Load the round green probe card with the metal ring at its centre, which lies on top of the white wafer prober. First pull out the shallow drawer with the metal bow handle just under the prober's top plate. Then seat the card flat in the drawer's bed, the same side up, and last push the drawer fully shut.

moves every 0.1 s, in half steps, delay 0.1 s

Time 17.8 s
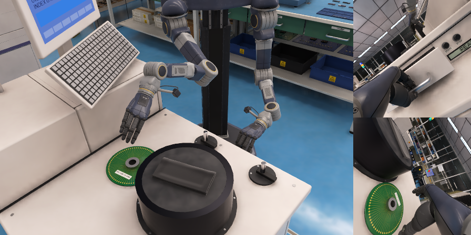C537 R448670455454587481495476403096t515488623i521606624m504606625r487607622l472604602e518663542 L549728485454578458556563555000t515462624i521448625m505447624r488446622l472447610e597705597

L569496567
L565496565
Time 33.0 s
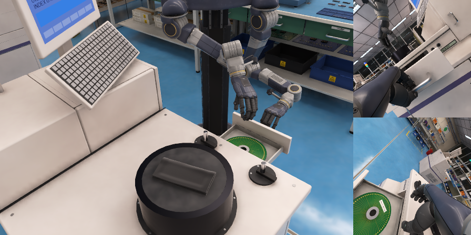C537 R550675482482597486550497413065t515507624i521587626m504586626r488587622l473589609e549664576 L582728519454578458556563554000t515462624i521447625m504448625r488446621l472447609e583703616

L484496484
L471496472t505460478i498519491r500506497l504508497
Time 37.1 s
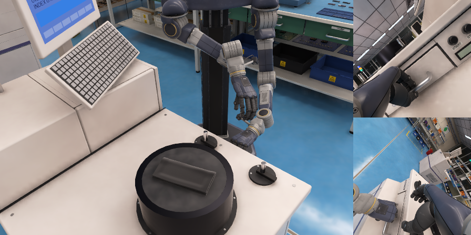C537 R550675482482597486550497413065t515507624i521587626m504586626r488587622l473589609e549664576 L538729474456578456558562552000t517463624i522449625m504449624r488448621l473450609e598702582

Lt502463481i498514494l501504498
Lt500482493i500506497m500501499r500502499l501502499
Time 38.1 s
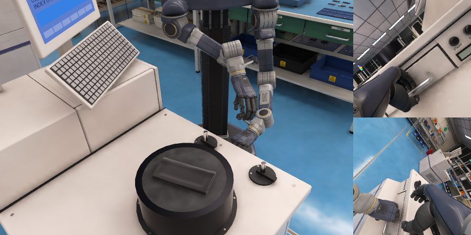C537 R550675482482597486550497413065t515507624i521587626m504586626r488587622l473589609e549664576 L538728474455578456557563553027t516476624i522434625m504435625r488436621l472432609e598702582

Lt499499501m500495501
Lm500495501
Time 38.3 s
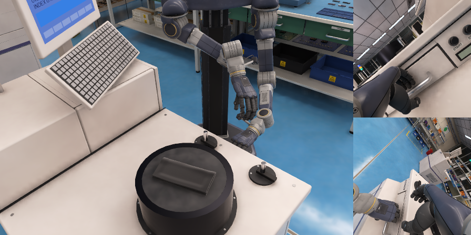C537 R550675482482597486550497413065t515507624i521587626m504586626r488587622l473589609e549664576 L538729474455578456557562553033t515479624i522430625m504433624r488431622l472427609e598702582

Lm500494501
L499490503501500502500i499500500m500494501
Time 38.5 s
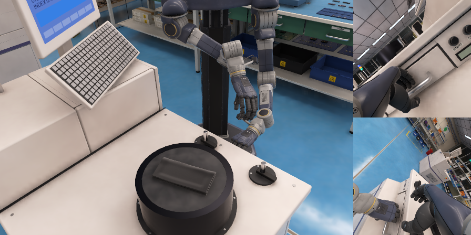C537 R550675482482597486550497413065t515507624i521587626m504586626r488587622l473589609e549664576 L538729474455578456557563553032t515478625i522429625m504432625r488429622l472427609e598702582

L504480507506498506500m500493501
L509472513506498506500
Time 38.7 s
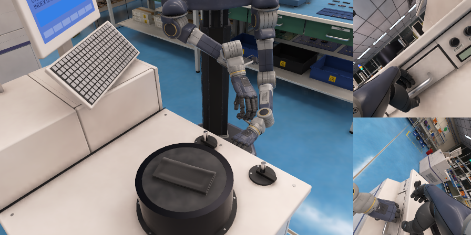C537 R550675482482597486550497413065t515507624i521587626m504586626r488587622l473589609e549664576 L539727474454578457556563554033t515477625i521429625m504430625r488429622l472427609e598702583

L517466518
L524458523m500502500
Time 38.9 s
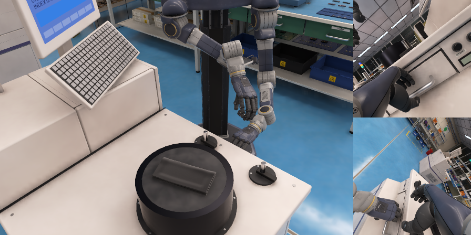C537 R550675482482597486550497413065t515507624i521587626m504586626r488587622l473589609e549664576 L540724476453578458555563555035t515477625i521429625m504426625r488429622l472427609e599702584

L529450528m500503500
L531446528m500503500
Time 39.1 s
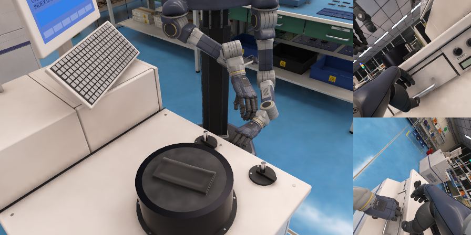C537 R550675482482597486550497413065t515507624i521587626m504586626r488587622l473589609e549664576 L543719479453578458554563555034t515477625i521429625m504427625r488429622l472427609e599703587

L530448527
L527454524
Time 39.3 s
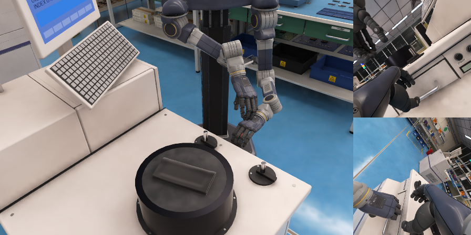C537 R550675482482597486550497413065t515507624i521587626m504586626r488587622l473589609e549664576 L547713482453578458555563555034t515477625i521429625m504429625r488429622l472427609e599704590

L521462523
L516470516
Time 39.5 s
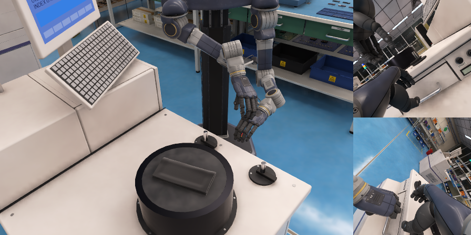C537 R550675482482597486550497413065t515507624i521587626m504586626r488587622l473589609e549664576 L549710484453578458554563555033t515477625i521429625m504429625r488429622l472427609e598704592

L509478513
L507486508
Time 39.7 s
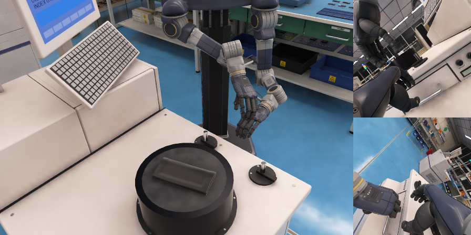C537 R550675482482597486550497413065t515507624i521587626m504586626r488587622l473589609e549664576 L551706486453578458554563555033t515477625i521429625m504429625r488429622l472427609e598704593

hold
hold
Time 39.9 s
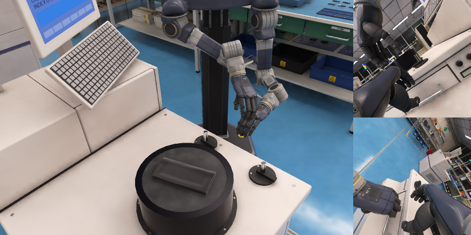C537 R550675482482597486550497413065t515507624i521587626m504586626r488587622l473589609e549664576 L552705486453578458555563555033t515477625i521429625m504429625r488429622l472427609e598704593

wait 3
L496498502
L495496503
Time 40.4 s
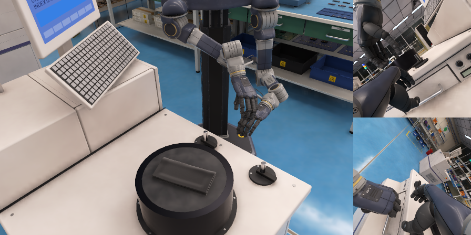C537 R550675482482597486550497413065t515507624i521587626m504586626r488587622l473589609e549664576 L552705486453578458555563555033t515477625i521429625m504429625r488429622l472427609e598704593

hold
hold
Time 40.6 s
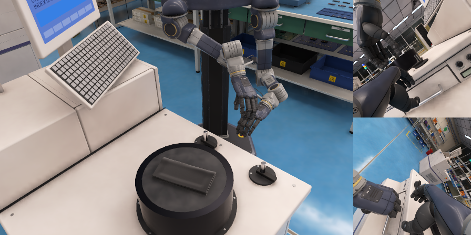C537 R550675482482597486550497413065t515507624i521587626m504586626r488587622l473589609e549664576 L551704486453578458555563555033t515477625i521429625m504429625r488429622l472427609e598704593

hold
hold
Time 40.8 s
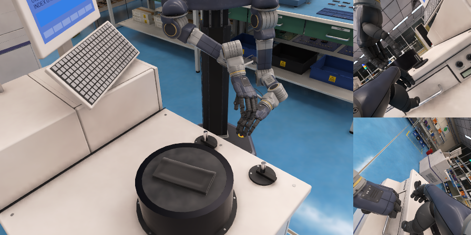C537 R550675482482597486550497413065t515507624i521587626m504586626r488587622l473589609e549664576 L551704486453578458555563555033t515477625i521429625m504429625r488429622l472427609e598704593

hold
hold
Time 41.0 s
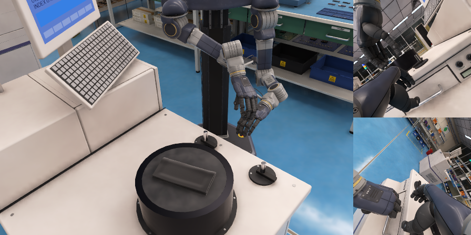C537 R550675482482597486550497413065t515507624i521587626m504586626r488587622l473589609e549664576 L551704486453578458555563555033t515477625i521429625m504429625r488429622l472427609e598704593

hold
hold
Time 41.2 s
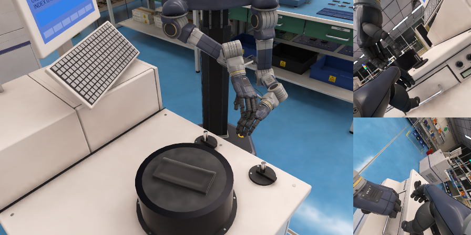C537 R550675482482597486550497413065t515507624i521587626m504586626r488587622l473589609e549664576 L551704486453578458555563555033t515477625i521429625m504429625r488429622l472427609e598704593

hold
